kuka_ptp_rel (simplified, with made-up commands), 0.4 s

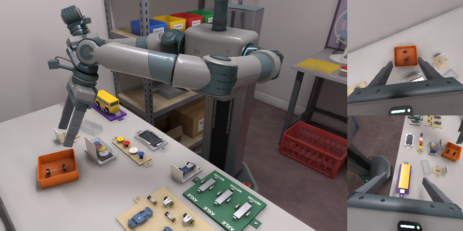R joints 60 67 -23 115 -62 101 -29, 471 -330 167, 6 57 -82, 99 -13 -1, 128. L joints 102 6 -87 67 -98 78 39, 787 -72 139, 41 -18 -89, -39 -92 0, 90. Torso joints 561. Base. Camera 1085 583 589, -67 -54 -52, -63 78 0

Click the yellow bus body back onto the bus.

END
